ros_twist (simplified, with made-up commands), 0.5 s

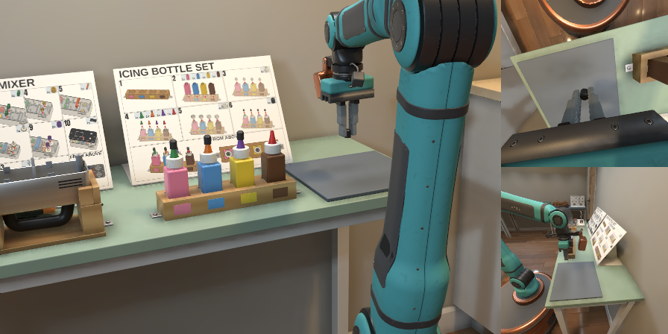R 382 -260 133, -1 -2 -100, 39 92 -2, 14. Camera -494 848 506, 70 -64 -31, -68 -73 -4

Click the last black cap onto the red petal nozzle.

twist: {linear: {x: 0.111, y: 0.229, z: 0.109}, angular: {x: 0.00, y: 0.00, z: 0.00}}
gripper: {position: 0.000}
